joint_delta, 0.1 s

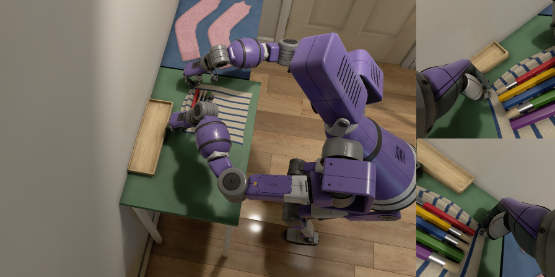R joints 82 42 -40 90 41 -74 31, 641 -250 15, -1 1 -100, 100 0 -1, 0, tips 15 39 125, 24 54 126, 6 54 125, -10 41 66. L joints 111 11 -86 77 43 -74 70, 640 -39 15, -1 0 -100, -100 0 1, 1, tips 15 -39 125, 23 -55 125, 6 -54 125, -10 -40 66. Torso joints 305. Base. Camera 366 634 1402, 11 -42 -90, -98 -21 -2

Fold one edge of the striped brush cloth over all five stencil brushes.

R497502500503501498501499t500505500i500495500m500495500r500500500 L498502498505498498503499t500496500i500505500m500505500r500500500 B500500500
